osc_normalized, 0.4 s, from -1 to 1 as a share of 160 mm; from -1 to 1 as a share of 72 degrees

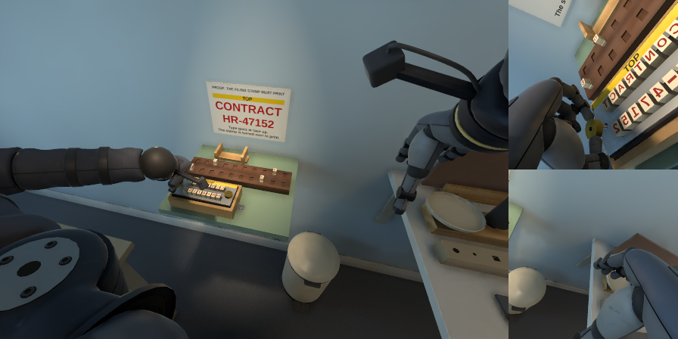R 424 -38 1128, 0 0 -100, 100 0 0, 96, tips 15 -12 123, 21 106 124, 4 106 125, -13 107 122, -28 104 102. L 376 483 868, -12 36 -93, -95 -31 0, 11, tips 17 -27 106, 18 -63 108, 7 -44 66, -10 -42 58, -21 -41 53. Camera 121 43 1352, 62 38 -69, 52 -85 0

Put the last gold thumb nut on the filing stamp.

[0.000, 0.000, 0.000, 0.000, 0.000, 0.000, -1.00, 0.000, 0.000, 0.000, 0.000, 0.000, 0.000, 0.000, 0.000, 0.000, 0.000, 0.000, 0.000, 0.000, 0.000, 0.000, 0.008, -0.005, -0.055, 0.000, 0.000, 0.000, 0.81, 0.000, 0.000, 0.000, 0.000, 0.000, 0.000, 0.000, -0.001, 0.007, 0.000, 0.000, 0.000, 0.000, 0.000, 0.000]
